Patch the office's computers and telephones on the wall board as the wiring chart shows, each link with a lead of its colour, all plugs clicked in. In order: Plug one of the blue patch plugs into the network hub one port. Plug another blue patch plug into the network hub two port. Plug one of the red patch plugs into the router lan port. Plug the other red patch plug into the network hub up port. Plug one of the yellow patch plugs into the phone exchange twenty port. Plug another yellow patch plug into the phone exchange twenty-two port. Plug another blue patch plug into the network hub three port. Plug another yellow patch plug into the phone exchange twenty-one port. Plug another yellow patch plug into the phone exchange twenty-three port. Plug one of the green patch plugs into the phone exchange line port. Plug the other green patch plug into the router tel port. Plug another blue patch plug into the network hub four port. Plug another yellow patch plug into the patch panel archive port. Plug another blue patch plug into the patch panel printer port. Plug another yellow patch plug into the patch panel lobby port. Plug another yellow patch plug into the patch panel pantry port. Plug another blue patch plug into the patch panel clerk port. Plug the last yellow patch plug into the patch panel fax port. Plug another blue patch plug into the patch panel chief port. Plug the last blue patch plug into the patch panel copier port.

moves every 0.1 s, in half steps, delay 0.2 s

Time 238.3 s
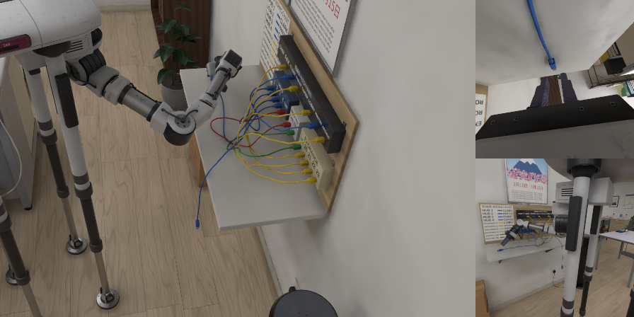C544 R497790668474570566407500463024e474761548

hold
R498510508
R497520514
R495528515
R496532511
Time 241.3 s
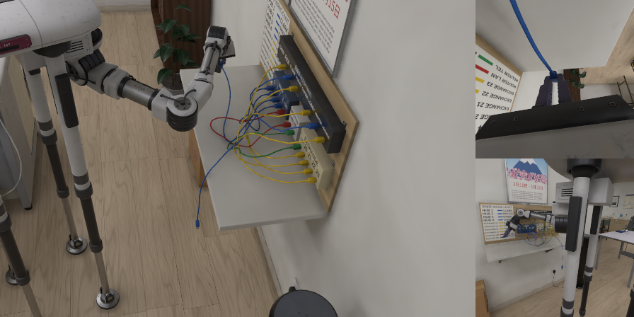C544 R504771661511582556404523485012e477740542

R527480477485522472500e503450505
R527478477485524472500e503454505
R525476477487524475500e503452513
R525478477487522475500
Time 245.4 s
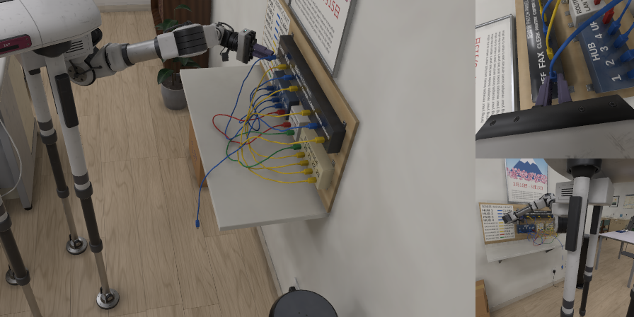C544 R549736623586500449500600500012e480696573

R510500502
R512500502
R513500505
R513502505
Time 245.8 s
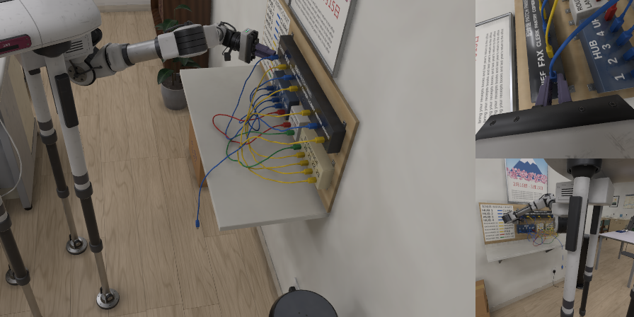C544 R551736623586500449500600500012e480697574

R513502505
R518502504
R520502504
R518502504
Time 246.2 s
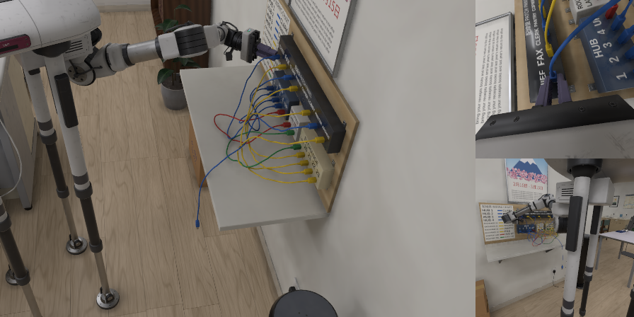C544 R552736624585500447500600500012e480698575

hold
R510502502
R506502501
R502500500
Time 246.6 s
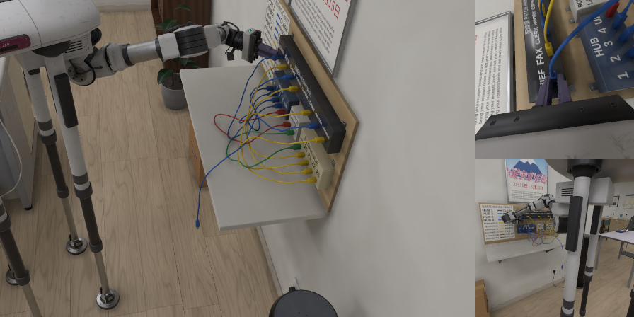C544 R553736624585500447500600500012e481698575

R498500500e496492497
R496500499e496492499
hold
hold
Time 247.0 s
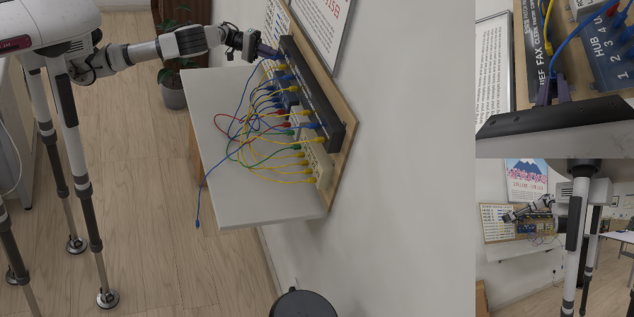C544 R553736624586500449500600500012e480698574

R500500500
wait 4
R498500500500500500515
hold
hold
hold
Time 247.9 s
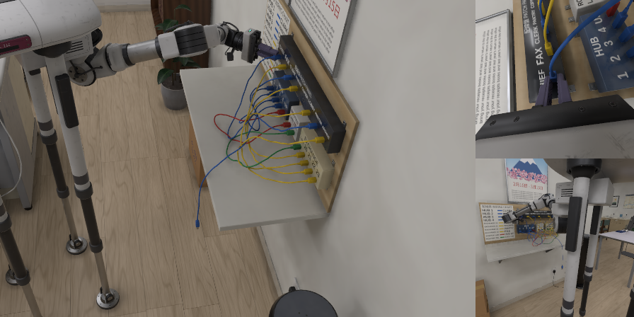C544 R553736624586500449500600500012e480697574

hold
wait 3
R486498507
R468496516
R452490523
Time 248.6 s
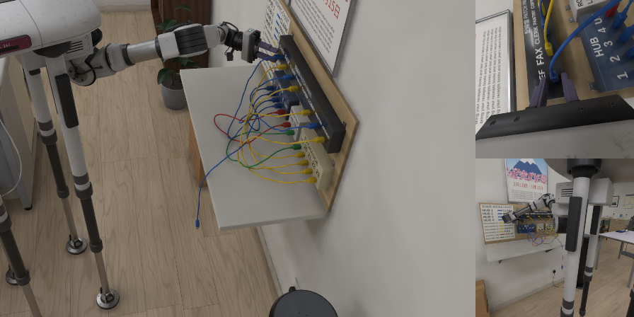C544 R553736624586500449500600500027e480697574

R442482523500496500500
R441472521500484500500e484464487
R445464517500472500500e476454467
R451460512500470500500e480472447
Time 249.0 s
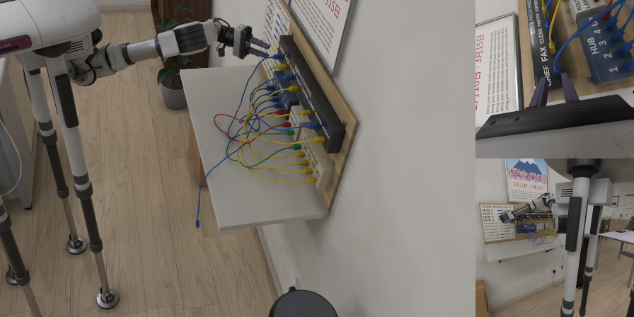C544 R543734628587500450500600500027e479695576

R457462510500472500500e489498436
R469466504500478500500e494510442
R477474501500484500500e497514454
R488486500e501512476
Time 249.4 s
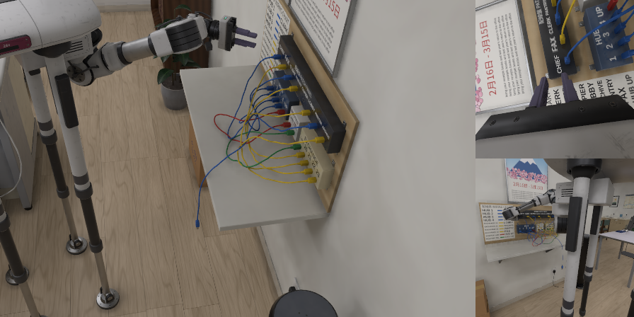C544 R532726631595501469499600500027e476690565

R496496499
hold
hold
B499501497
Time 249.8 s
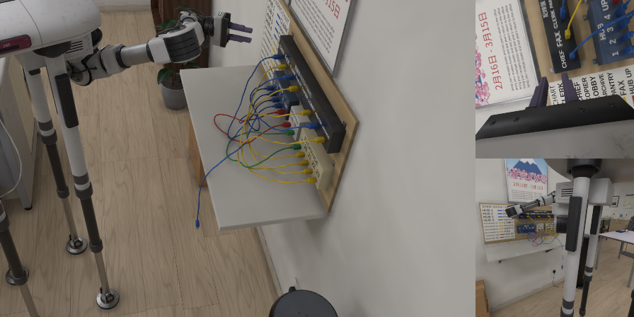C544 R529722631597501476499600500027e475692559

B495503490
B493505486
B495503490
B498501496
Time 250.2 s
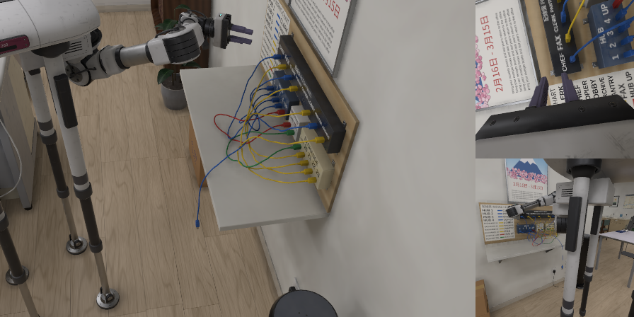C544 R529723628597501474499600500027e475692558

B499500499
B499501497
B498502495
B496502494
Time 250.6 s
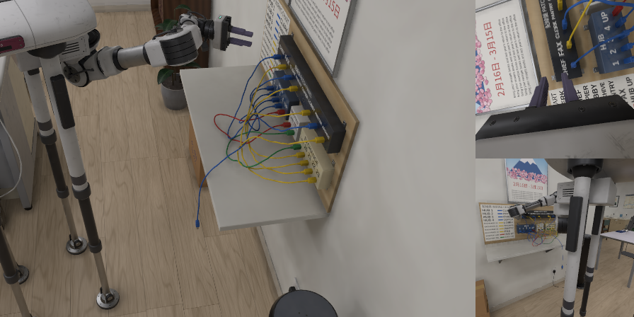C544 R529722625596501473499600500027e473692555

B495503493
B495503491
B495504489
B494504488
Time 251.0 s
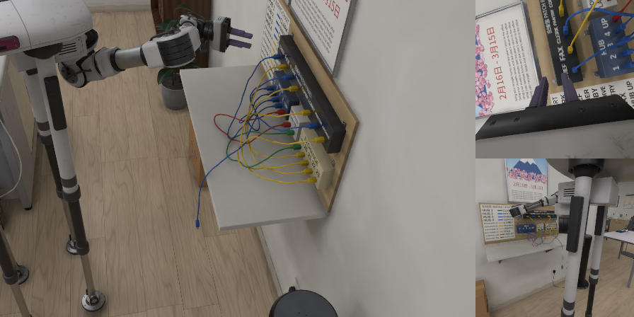C544 R529722621596501471499600500027e471692553

B493504487
B493504486
B493505486
B492505485
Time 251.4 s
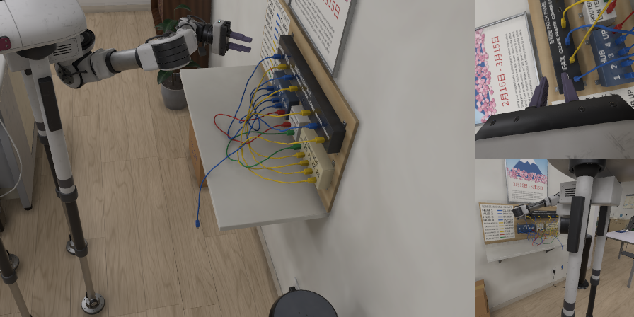C544 R528722614595501467499600500027e469692548

B492506484
B491506483
B491506483
B491505483
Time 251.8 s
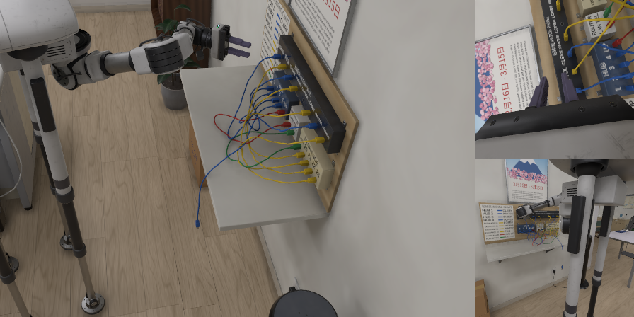C544 R527722606593501463499600500027e465692543

B491506482
B491506482
B491506483
B491506483
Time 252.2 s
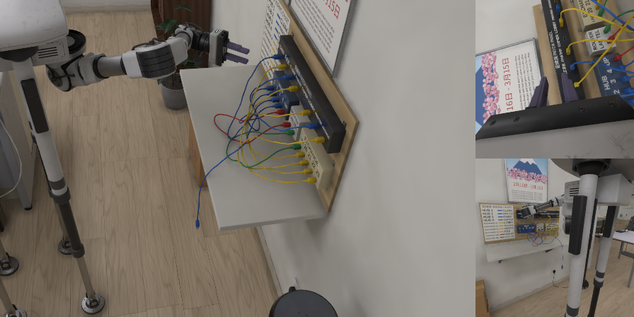C544 R525722596591501458499600500027e460692536

B491506483
B492505484
B492505485
B492505485
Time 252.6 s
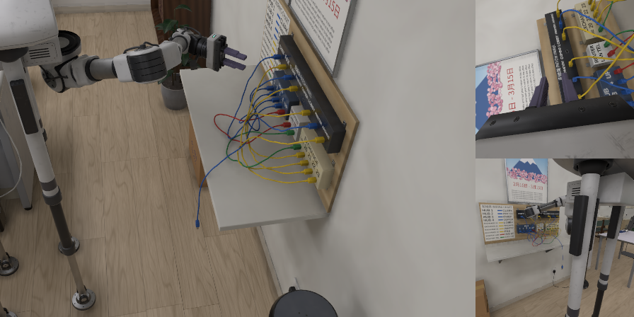C544 R523722586589501453499600500027e454692530

B493505486
B493504487
B494504488
B495504489
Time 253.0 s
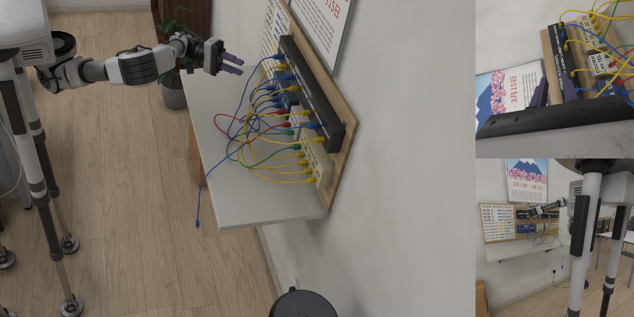C544 R521722579586501450499600500027e450692525

B495503491
B496502492
B496502493
B497502495
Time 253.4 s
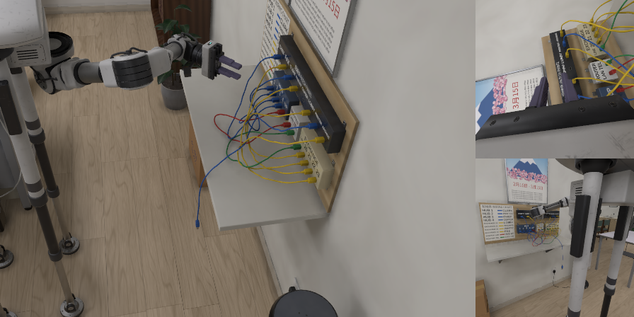C544 R519722573585501447499600500027e446692522

B498501497
B499501498
hold
hold
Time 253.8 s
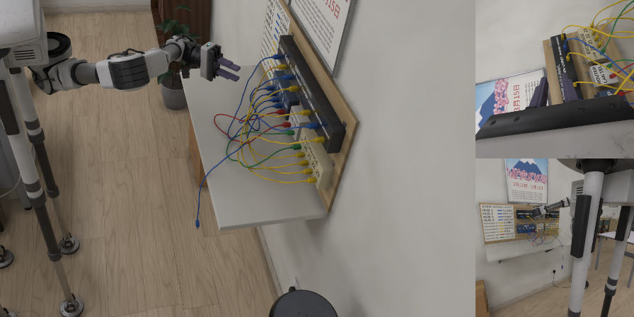C544 R518722571584501446499600500027e444692520

hold
hold
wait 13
R500502482493494505500e483506472
R501506464484486509500e467514444
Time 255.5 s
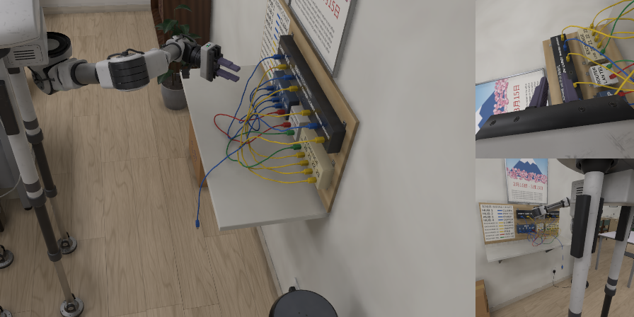C544 R518722570584501446499600501027e444692520

R500512451479482514500e452522425
R498516449476480516500e442530417
R498518451474478515500e435536419
R495520454472478515500e431540420
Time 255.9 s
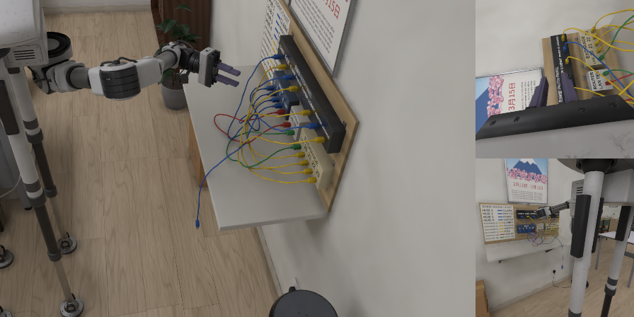C544 R518724564588501453493599490027e438695510

R492524458474478517500e429544428
R492528460474478517500e426526442
R490532461474478515500
R487536463474476515500e420500461
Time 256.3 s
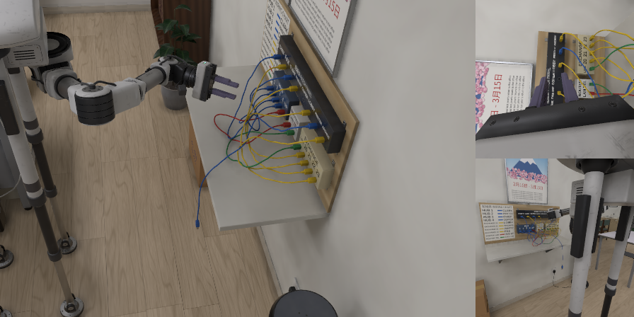C544 R517728554594505467485594470027e424703493

R483540464474476517500e420512463
R481544465474478517500
R479548465474478515500
R476552467474478515500
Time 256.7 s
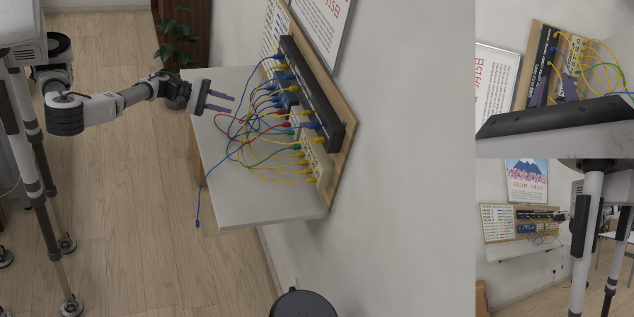C544 R514736546598511482481584449027e407704484

R472558466474478517500e432504484
R470564467474478517500e434512484
R468570469474478517500e444500493
R465574470474478517500
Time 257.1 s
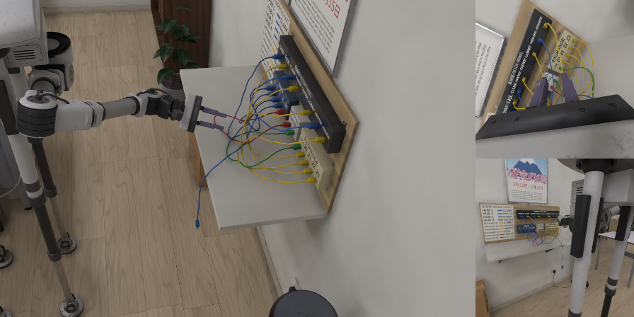C544 R509747538598521495482570431027e392703480

R463580472474478517500
R461586474474478517500
R460594477476478518500
R461598482476480516500
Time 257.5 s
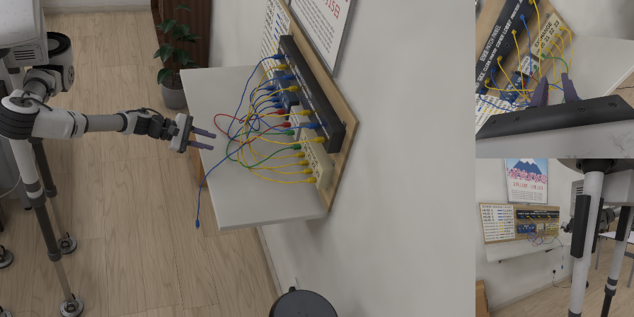C544 R501763532594533506487553416027e381703479

R464600487476480516500
R466602489476480516500
R469604492476480516500
R473606494476482516500
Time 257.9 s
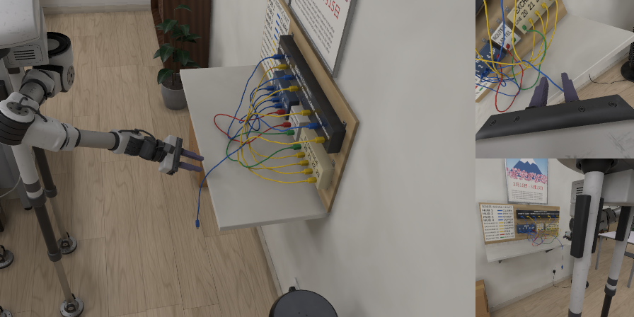C544 R493784528588545514497535407027e378707478

R476606497476482516500
R478606500478482516500
R479606502478482516500
R481608502479482514500
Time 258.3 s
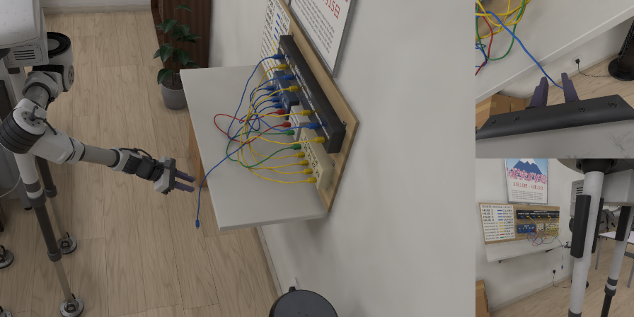C544 R486807526580557517508518402027e384712477

R483608503479484514500
R487606503481486512500e552552507
R497598505488492508500e530574502
R507588506e514582503
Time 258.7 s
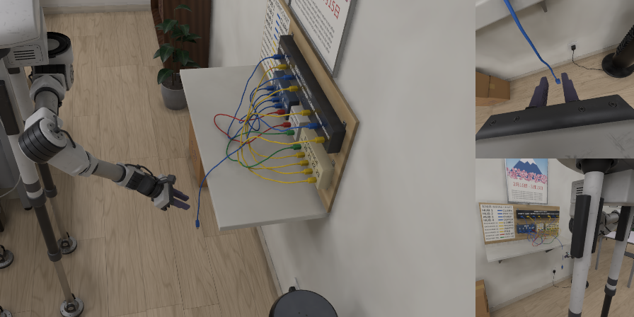C544 R482831527572567518520504402027e397720478

R509568506
R505548505
R504524501
R502506500
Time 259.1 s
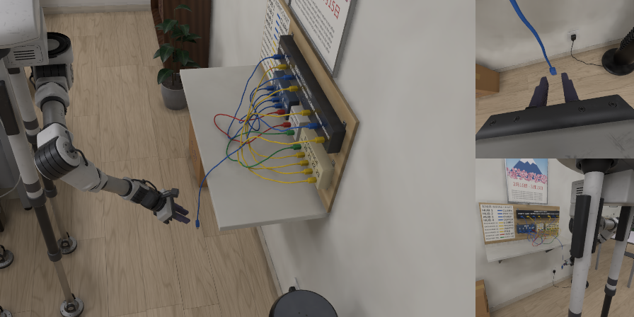C544 R482849528569571517524500403027e401737479

hold
hold
hold
R509510504
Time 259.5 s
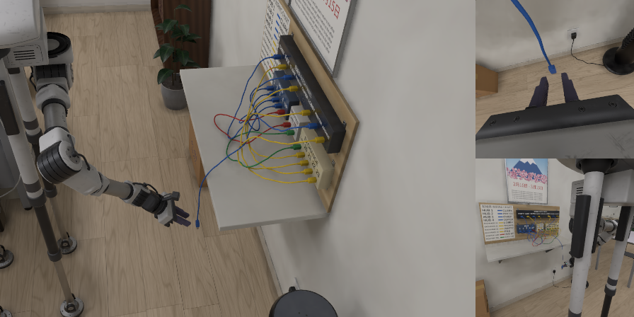C544 R483853529569571517524500403027e402740479

R518520510
R524526513500500498500
R525528509
R523524507
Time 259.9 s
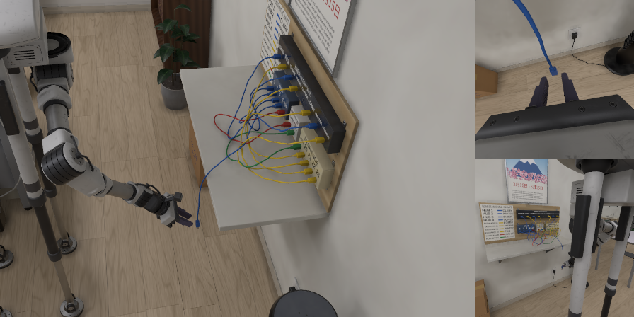C544 R485855530569571517524500403027e404742480

R518518504
R508510502
hold
R500500500
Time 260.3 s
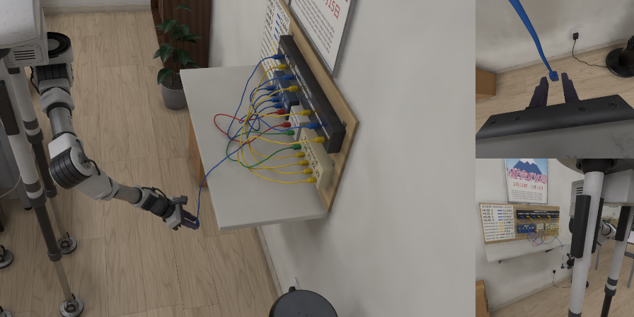C544 R489860531569570517524500403027e407747482

R500500500500500500473
hold
hold
hold
hold
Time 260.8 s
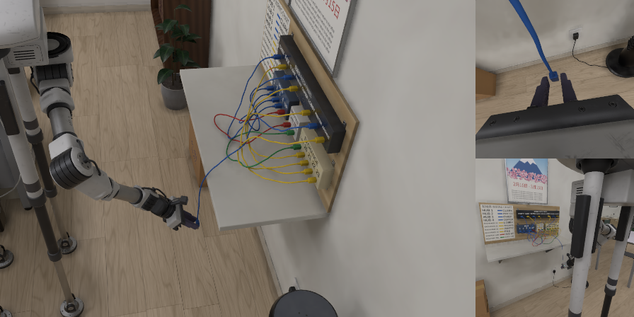C544 R489860531569570517524500403016e407748483

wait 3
R490482500506506501500
R482464498516514503500
R478450498522522504500
R476444499525524505500
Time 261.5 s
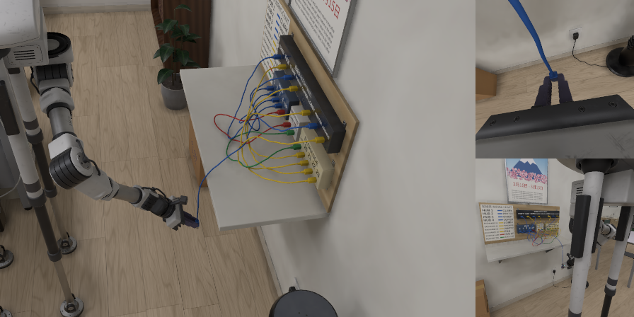C544 R489859531569570517522501403014e406747482

R478442500525524505500
R481444502525524507500
R483444503527526508500
R485444501527526506500
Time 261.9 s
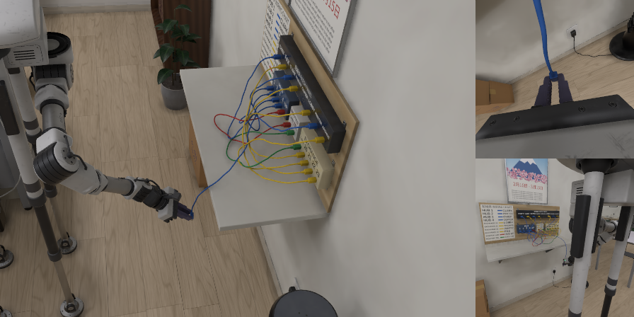C544 R484847531570570517505519402014e398739478

R487446502525526505500
R489446504525526505500
R491448504525524505500
R491448502527524506500
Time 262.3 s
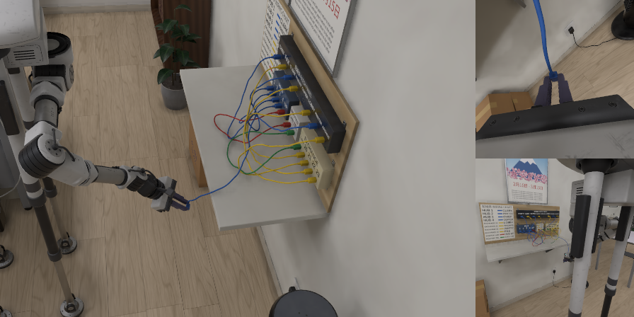C544 R481835531569570517484537409014e392731476

R493448503527526506500
R493448503525526507500
R495450505525524507500
R497450504525526505500
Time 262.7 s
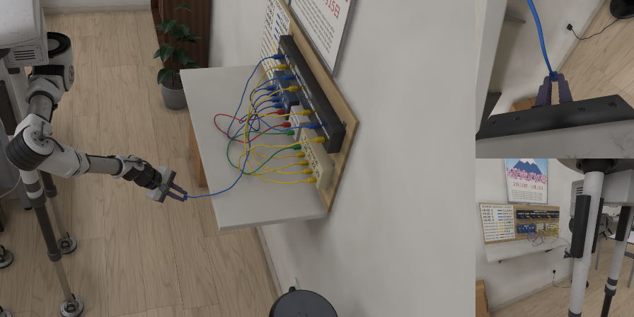C544 R479824532569570517465553423014e385724476

R497448504525526505500
R497448504525526505500
R499450504525526505500
R501452504527524506500
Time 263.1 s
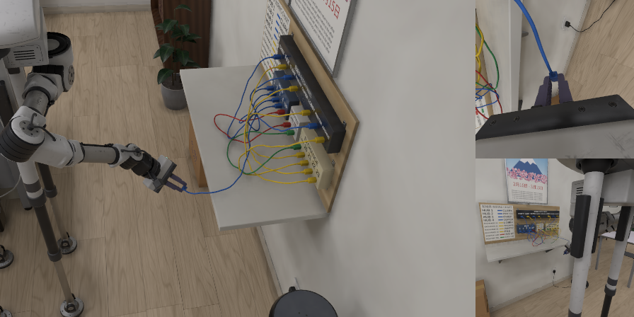C544 R478812533569570517449564442014e381717476

R501452504527524506500
R501450504525526505500
R503450505525526507500
R505452507525526507500
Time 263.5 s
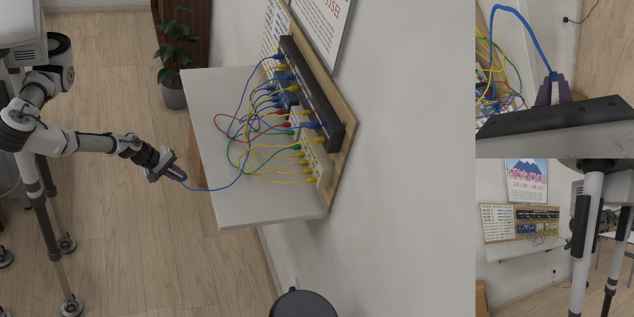C544 R478801534569570517437570467014e377710477

R507452506525526505500
R507452504525526505500
R507452504525524505500
R509452506525524505500e485490503
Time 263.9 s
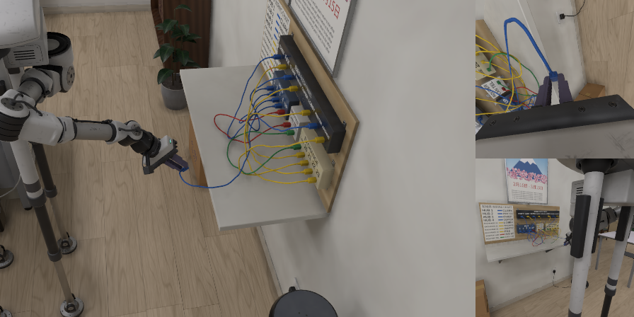C544 R479791535569571517429570494014e375703479

R511452506525526505500e484506499
R511452504525526507500e485516495
R513450505527526508500e487520493
R515450507527526506500e495508497
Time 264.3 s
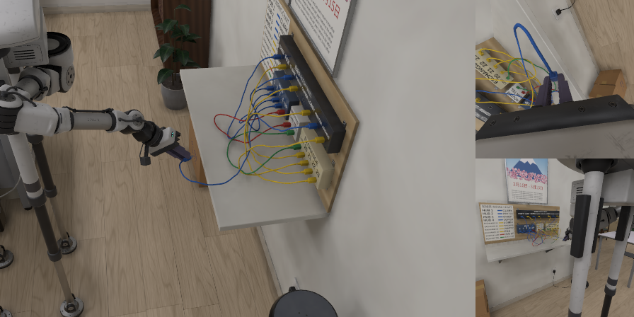C544 R481780536569570517428566521014e372700480

R517452508525526505500
R519452506525526505500
R521452506525526505500e510502500
R521452506525526505500e514526493
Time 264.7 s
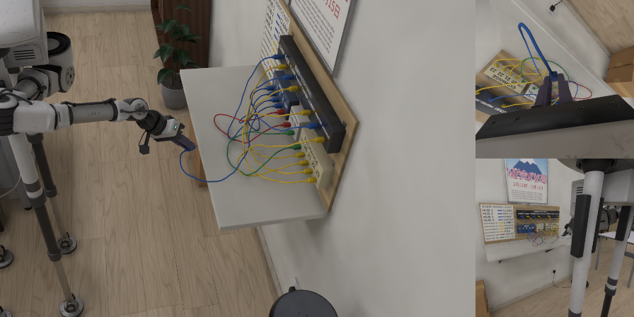C544 R485769537569571517431555547014e371701480

R523452509525526505500e518528491
R527452510525526505500e523508497
R529454510525526507500e530492502
R533454511525526507500e534484505
